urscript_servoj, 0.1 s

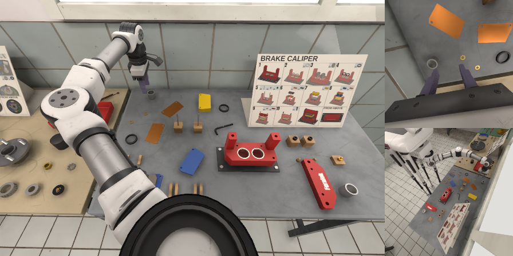R joints -47 96 92 63 84 91 78, 868 173 121, 0 0 -100, -100 6 0, 49. Torso joints 670. Base. Head -3 52. Camera 246 -3 604, 62 -3 -79, -5 -100 0
servoj([-0.8176, 1.6723, 1.6040, 1.0961, 1.4667, 1.5838, 1.3538])
rq_move(141)
set_torso([0.670])
set_base([0.000, 0.000, 0.0000])
set_head([-0.0512, 0.9061])

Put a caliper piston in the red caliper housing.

servoj([-0.8174, 1.6727, 1.6043, 1.0974, 1.4671, 1.5837, 1.3524])
set_base([0.003, 0.006, -0.0004])
